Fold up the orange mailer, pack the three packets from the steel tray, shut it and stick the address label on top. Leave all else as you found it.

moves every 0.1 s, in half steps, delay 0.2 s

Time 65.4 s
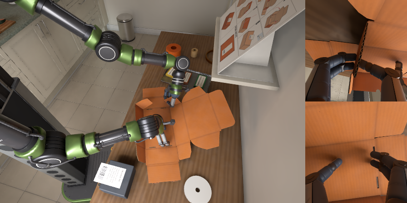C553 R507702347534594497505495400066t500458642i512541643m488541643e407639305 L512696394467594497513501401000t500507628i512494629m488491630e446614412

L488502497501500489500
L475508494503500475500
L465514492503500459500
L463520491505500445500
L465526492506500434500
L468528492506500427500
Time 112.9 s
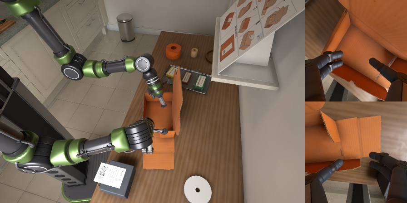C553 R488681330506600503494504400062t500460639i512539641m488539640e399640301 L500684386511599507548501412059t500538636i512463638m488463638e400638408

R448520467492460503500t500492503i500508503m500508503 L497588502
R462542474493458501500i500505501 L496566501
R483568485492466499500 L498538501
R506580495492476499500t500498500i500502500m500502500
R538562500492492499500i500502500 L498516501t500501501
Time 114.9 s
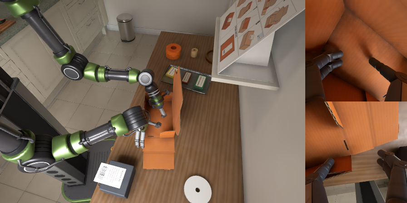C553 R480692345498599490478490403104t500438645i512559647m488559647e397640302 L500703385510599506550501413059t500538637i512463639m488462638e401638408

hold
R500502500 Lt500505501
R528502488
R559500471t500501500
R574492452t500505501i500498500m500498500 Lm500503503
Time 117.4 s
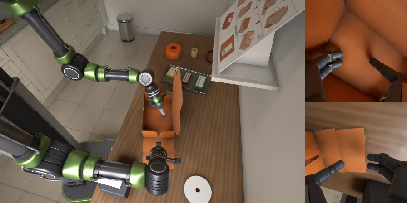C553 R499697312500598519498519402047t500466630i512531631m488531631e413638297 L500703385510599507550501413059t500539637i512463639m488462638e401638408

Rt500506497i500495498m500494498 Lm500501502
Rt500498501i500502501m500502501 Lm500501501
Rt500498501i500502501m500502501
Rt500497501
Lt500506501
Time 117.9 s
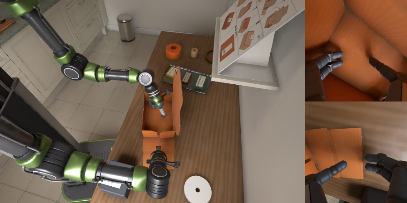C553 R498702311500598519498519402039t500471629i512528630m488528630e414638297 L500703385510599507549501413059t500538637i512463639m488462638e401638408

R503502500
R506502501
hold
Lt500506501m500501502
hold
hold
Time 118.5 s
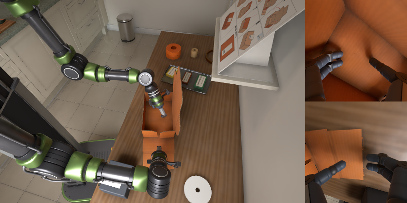C553 R499702311500598519498519402043t500469630i512529631m488529631e415637297 L500703385510599507549501413059t500539637i512463639m488462638e401638408

R497512505
R495522509
R494522515 Lm500501503
R498514517
R501504520
R501500517 Lt500506502
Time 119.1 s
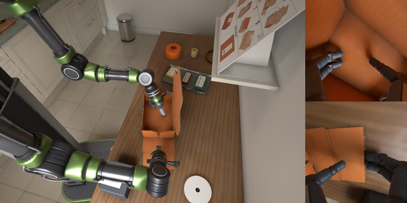C553 R498705312500598519498519402043t500469630i512529631m488529631e415637297 L500703385510599507549501413059t500539637i512463639m488462638e401638408

R500496513
R500490510
R501484507
R501478507i500497499m500497499
R501482507500500500500i500496499m500496499
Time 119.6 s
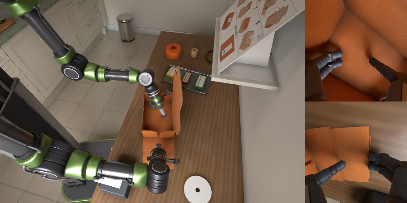C553 R498704315500598519498519402046t500469630i512533631m488532631e414638298 L500703385510599507550501413059t500539637i512463639m488462638e401638408

Ri500495499
Ri500494498m500495498
Rm500494498
Ri500493498
Ri500493498m500493498
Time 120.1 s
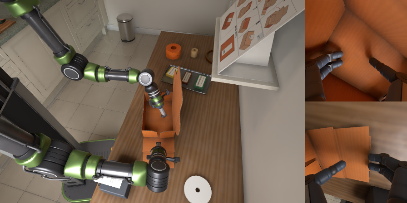C553 R499701315500598519498519402046t500469630i512533631m488533631e414638298 L500703385510599507550501413059t500539637i512463639m488462638e401638408

R499494508i500493498
R500480513i500492498m500493498
R501466520i500492498m500492498
R500458528i500491498
R501456537m500492498
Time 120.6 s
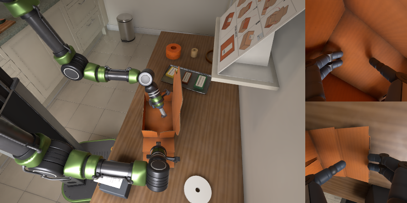C553 R499699315501598519498519402046t500469630i512532631m488532631e413638298 L500703385510599507550501413059t500539637i512463639m488462638e401638408

R501458543i500491498m500491498
R500466548i500491498
R501474550 Lt500507501m500502502
R501490527
R499508486i500497501m500497501
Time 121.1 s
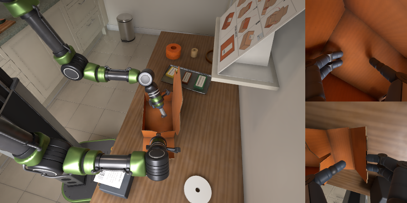C553 R499690321501598518498518402041t500469630i512527629m488527629e412638299 L500703385510599507550501413060t500539637i512463639m488462638e402638408

R497530454i500499502m500500502
R494550441i500501502m500501502 Lt500505501
R491566446i500502502m500502502
R486578457i500502502m500503502
R488570472i500502501m500503501
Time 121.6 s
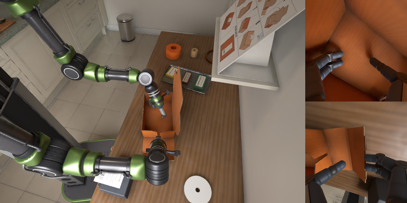C553 R498694317501598519498519402039t500469630i512525630m488525630e412638299 L500703385510599507550501413060t500540637i512463639m488463638e401638408

R492546483i500503501m500503501 Lm500501502
Ri500503500m500503500 Lt500504501
hold
Lm500500502
Lt500504502
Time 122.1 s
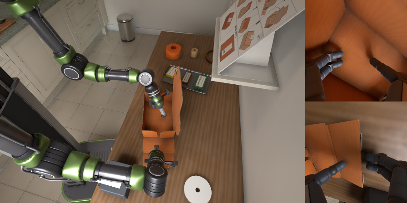C553 R496704312500598519498519402043t500469630i512529631m488529631e412638297 L500703385510599507550501413060t500540637i512463639m488462638e401638408

R498500507
R489500537 Lt500504502
R478498563500502500500t500504500i500496500m500496500
R478492556t500504499i500497499m500497499
R483484526t500503500i500497500m500497500
R490478500503500500500t500505500i500495500m500495500
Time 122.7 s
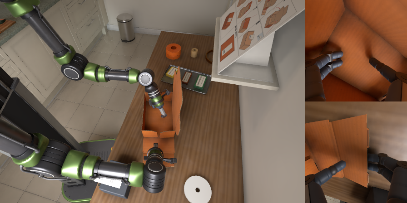C553 R495704316500598519498519402042t500470630i512529631m488529631e410638298 L500703385510599507550501413060t500539637i512463639m488462638e401638408

R493478491t500503499i500497499m500497499 Lt500504501m500501502
R496478498503500500500t500506497i500495498m500495498
R498480507t500509495i500493497m500494497
R500486510t500509495i500493497m500493497
Rt500509496i500492497m500492497
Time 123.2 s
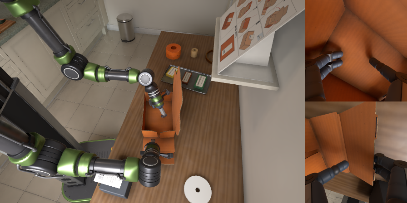C553 R492700319500598520498520402030t500476628i512524630m488524630e407639299 L500703385510599507550501413060t500539637i512463639m488462638e401638408

R501498504t500507498i500493498m500493498
Rt500504501i500495500m500495500
Rt500502501i500496500m500496500
Rt500502500i500497500m500497500
Rt500505499i500494499m500494499 Lt500504501m500502503
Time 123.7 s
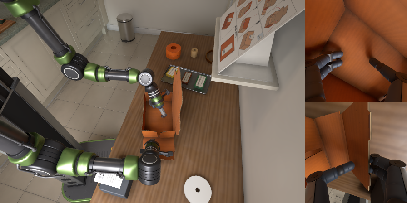C553 R492698320500598521497521402009t500488623i512514627m488515627e406639299 L500703385510599507550501413060t500539637i512463639m488462638e401638408

Rt500505499i500494499m500494499
Rt500504499i500494499
Rt500504499i500495499m500495499
Rt500505499i500495499m500495499 Lm500502502
R501498504i500495498
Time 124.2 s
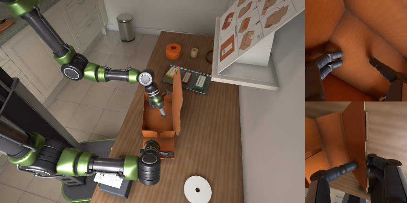C553 R492698320500598521498521402001t500492624i512510628m488510627e406639299 L500703385510599507550501413060t500539637i512463639m488462638e401638408

R501484514t500506497i500494497m500494498
R501466527497500500500t500507497
R501454537486500501500i500493498m500494498
R502448544473500501500m500494498 Lt500503501
R502446547464500500500i500493497m500493497
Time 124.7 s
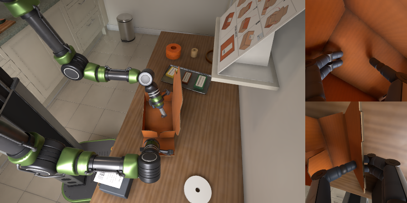C553 R492696322501598520498520402000t500493625i512509628m488509628e406639300 L500703385510599507550501413060t500539637i512463639m488462638e402638408

R501446550462500500500t500507495
R501448553462500500500t500508495i500493497
R502452554464500500500
R502460560464500500500
R502468564463500501500
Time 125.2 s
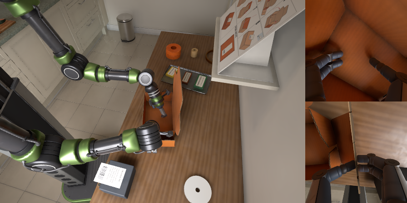C553 R492685331500600497498497400000t500493626i512508629m488508628e407639303 L500703385510599507550501413060t500539637i512463639m488462638e402638408

R502476567463500501500
R504480566466500502500
R502488547476500501500 Lt500503500
R501492527
hold
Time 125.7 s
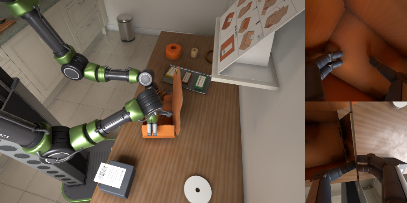C553 R493679343499596471498471404000t500493627i512508629m488508628e415637310 L500703385510599507550501413060t500539637i512463639m488462638e402638408

Rt500509493i500492496m500493497 Lt500502501m500502502
hold
hold
R501498494504500499500t500505497i500496499m500497499 Lm500502502
R500500487510500500500t500501500i500499500m500500499
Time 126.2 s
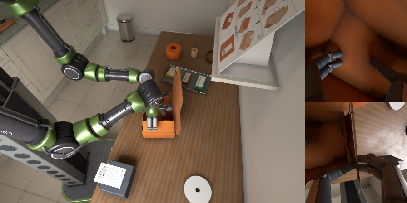C553 R493678346499594466498466406000t500493627i512508629m488508629e417636312 L500703385509599507550502413060t500539637i512463639m488462638e402638408

R499500480514500499500t500499500i500501500m500501500
R500504474517500499500t500500499i500500499m500500499 Lt500502502
R500508464527500499500t500499499i500501499m500501499
R500514454538500500500t500500499i500500499m500500499
R498520443551500500500t500490500i500509500m500509500 Lt500502501
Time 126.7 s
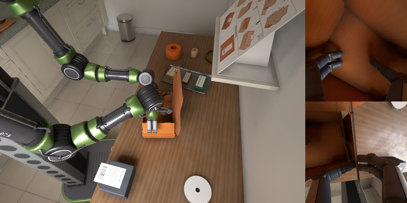C553 R493678344500596472498472404001t500491628i512509630m488509630e415637310 L500703385509599507550501413060t500539637i512463639m488462638e402638408

R499520437558500500500t500492501i500507500m500507501
R498500440554500498500t500486502i500514501m500514501
R499472447544500498500t500495502i500505501m500505501
R501442456529500498500t500489502i500510501m500510501
R501426466517500499500
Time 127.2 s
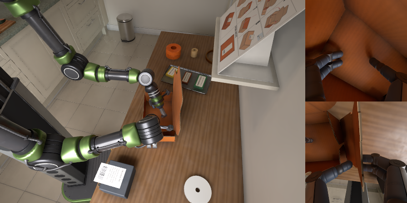C553 R492681333500600506498506400018t500482628i512518630m488518630e408639302 L500703385510599507550501413060t500539637i512463639m488462638e401638408

R501440479508500501500
R500466490t500497500 Lm500503502
hold
hold
hold
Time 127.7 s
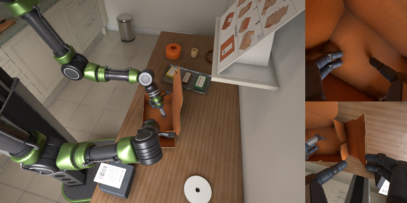C553 R492670327501598521498521402038t500472630i512527631m488527631e408639300 L500703385510599507550501413060t500539637i512463639m488462638e401638408

hold
R505502483496512501500t500497500i500504500m500504500
R510502467491526502500t500496500
R511504453488534501500t500494503i500506503m500507503
R513504449488538501500t500497501i500503501m500503501
R513508442491538502500t500493507i500507507m500506507
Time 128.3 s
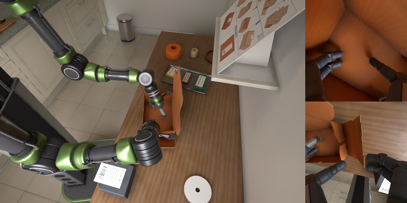C553 R493669325501598519492519402044t500469630i512530631m488530631e408639300 L500703385510599507550501413060t500539637i512463639m488462638e401638408

R512514434497536500500t500496505i500505505
R508530420512526496500t500494507i500505507m500505507 Lt500501501
R502548412527514489500t500497505i500503505m500503505
R499570432531506488500t500497504m500503504
R498582468527502489500t500498503i500502503m500502503
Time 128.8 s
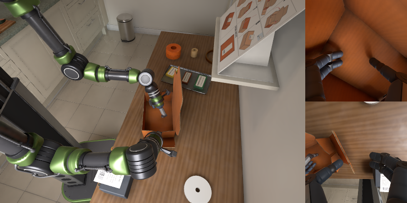C553 R495672312505599515468516407060t500461637i512538638m488538638e404639299 L500703385510599507550501413060t500539637i512463639m488462638e401638408

R499576511521502491500
R501562543518500494500t500499502i500501502m500501502 Lm500504502
R501542563518500494500 Lt500502501
R502526570517500492500t500501500i500499500m500499500
R501504573515498493500t500501498i500498498m500498498
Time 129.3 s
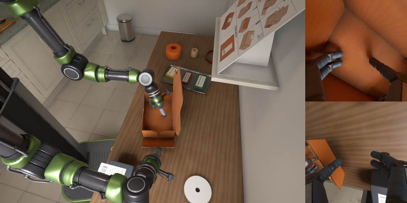C553 R495686307512594533467535412067t500457642i512542643m488542643e401640298 L500703385510599507550501413060t500539637i512463639m488462638e401638408

R504488573515498493500t500503496i500497496m500497496
R506480575518496494500t500506500i500496500m500496500
R507480576521494494500t500512498i500492499m500492499
R507486576525492493500t500518495i500487497m500487497 Lm500505502
R508490578528492490500t500517494i500486496m500486496
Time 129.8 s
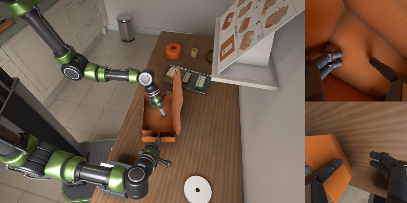C553 R496687322516588544470547417061t500460640i512539641m488539641e398640299 L500703385510599507550501413060t500539637i512463639m488462638e402638408

R508496578531490491500t500512494i500489496m500489496
R508502578531490491500t500505496i500495497m500495497
R508508578534488491500t500487494i500508493m500508493
R508514575531488491500t500485495i500506494m500506494
R513518561518494491500t500483495i500506495m500506495
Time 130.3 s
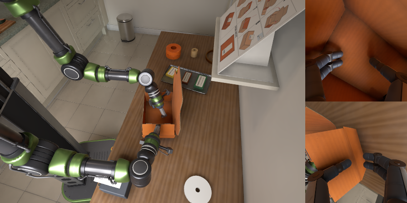C553 R498685338518577561479564426024t500482633i512523637m488523637e400640300 L500703385510599507550501413060t500539637i512463639m488462638e402638408

R512520544498500491500t500492497i500499498m500499498
R511522530468496492500t500494499i500500499m500500499
R508524519441490490500t500501502i500497500m500497500
R508526514424486488500t500504503m500500501
R509528508418486486500t500505503i500495500
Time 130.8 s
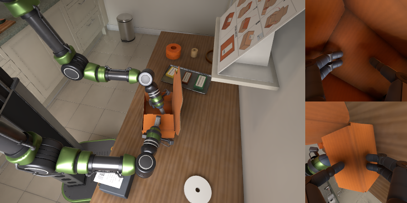C553 R500688350519571567486570430044t500467626i512528631m488529630e403640300 L500703385510599507550501413060t500539637i512463639m488462638e402638408

R507528502418492486500t500500502i500499500m500499500
R505526493421498484500t500502500i500498499m500497499
R504524489425502480500 Lt500501501
R504524486435502475500t500504499i500498499m500496499
R509524488460502463500i500498500
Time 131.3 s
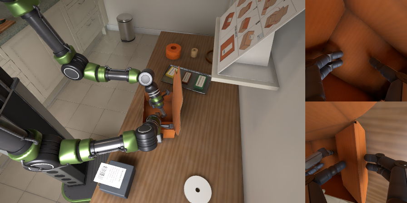C553 R501694350523595522497523403040t500469629i512525630m488528631e404639303 L500703385510599507550501413060t500539637i512463639m488462638e402638408

R511526489487502454500i500498500
R510520490499500457500t500502500i500498500m500498500
R509512493503500465500t500502500i500498500m500498500
R510504497502500473500t500502500m500498500 Lt500500501
R510502497501500479500t500502500i500498500
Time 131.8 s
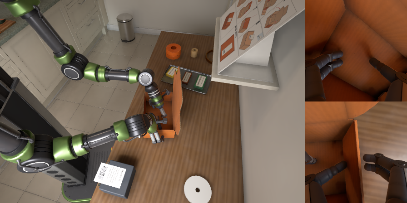C553 R503699347546589496497497400033t500473628i512522630m488524630e396640302 L500703385510599507550501413060t500539637i512463639m488462638e402638408

R509502498500500484500t500503500m500498500
Rt500504500i500498500m500498500
Rt500505499i500498500m500497500
Rt500506498i500497499m500497499
Rt500506498i500497499m500497499
